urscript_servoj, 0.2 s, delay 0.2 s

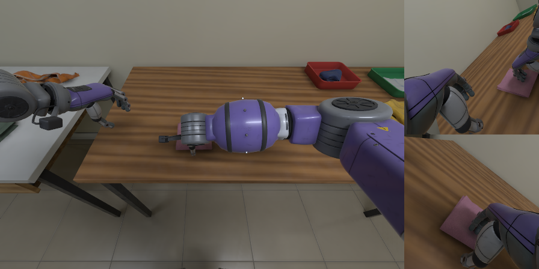R joints 98 18 -99 100 35 -78 92, 496 32 24, -7 0 -100, 100 1 -7, 50, tips 14 15 124, 21 79 125, 4 79 125, -13 80 121. L joints 69 78 -46 122 68 -42 16, 499 248 177, 20 -11 -97, -85 48 -23, 49, tips 15 -15 124, 21 -79 125, 4 -79 125, -13 -79 121. Torso joints 412. Base. Head 0 52. Camera 168 0 506, 62 0 -78, 0 -100 0
servoj([1.7187, 0.3156, -1.7275, 1.7508, 0.6142, -1.3684, 1.6089]) # right
rq_move(123) # right
set_thumb([0.014, 0.015, 0.124]) # right
set_index([0.021, 0.079, 0.125]) # right
set_middle([0.004, 0.079, 0.125]) # right
set_ring([-0.013, 0.080, 0.121]) # right
servoj([1.1971, 1.3674, -0.8029, 2.1243, 1.1900, -0.7307, 0.2721]) # left
rq_move(124) # left
set_thumb([0.015, -0.015, 0.124]) # left
set_index([0.021, -0.079, 0.125]) # left
set_middle([0.004, -0.079, 0.125]) # left
set_ring([-0.013, -0.079, 0.121]) # left
set_torso([0.412])
set_base([0.000, 0.000, 0.0000])
set_head([-0.0005, 0.9025])

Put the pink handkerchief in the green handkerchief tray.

servoj([1.6992, 0.3146, -1.7351, 1.7482, 0.5914, -1.3634, 1.6185]) # right
rq_move(122) # right
set_thumb([0.015, 0.014, 0.124]) # right
set_ring([-0.013, 0.079, 0.121]) # right
servoj([1.1952, 1.3665, -0.8042, 2.1230, 1.1880, -0.7291, 0.2722]) # left
rq_move(125) # left
set_thumb([0.015, -0.014, 0.124]) # left
set_index([0.021, -0.078, 0.125]) # left
set_torso([0.413])
set_head([-0.0020, 0.9022])
